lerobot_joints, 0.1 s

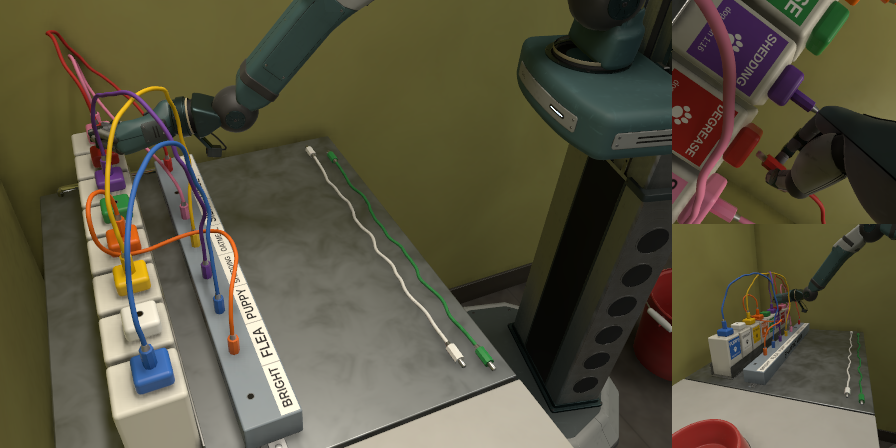R joints 2 71 68 -43 -84, 883 -59 212, 77 -62 -15, 63 77 2, 2, tips 15 35 124, 16 60 125, 7 45 62. Torso joints 742. Base. Camera 636 862 726, -13 -76 -64, -99 16 1
{"j1.pos": 1.9, "j2.pos": 71.2, "j3.pos": 67.9, "j4.pos": -43.1, "j5.pos": -83.8, "grip.pos": 3, "thumb_x.pos": 15.4, "thumb_y.pos": 34.8, "thumb_z.pos": 124.1, "index_x.pos": 15.7, "index_y.pos": 59.6, "index_z.pos": 124.7, "middle_x.pos": 6.6, "middle_y.pos": 45.0, "middle_z.pos": 62.1, "t1.pos": 742.2, "forward.pos": 0.0, "left.pos": 0.0, "turn_left.pos": 0.0}

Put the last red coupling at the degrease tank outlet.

{"j1.pos": 1.8, "j2.pos": 71.4, "j3.pos": 67.7, "j4.pos": -43.1, "j5.pos": -83.8, "grip.pos": 0, "thumb_x.pos": 16.7, "thumb_y.pos": 44.8, "thumb_z.pos": 121.1, "index_x.pos": 16.8, "index_y.pos": 49.9, "index_z.pos": 121.4, "middle_x.pos": 6.5, "middle_y.pos": 45.0, "middle_z.pos": 62.2, "t1.pos": 742.2, "forward.pos": -0.2, "left.pos": 0.0, "turn_left.pos": 0.0}
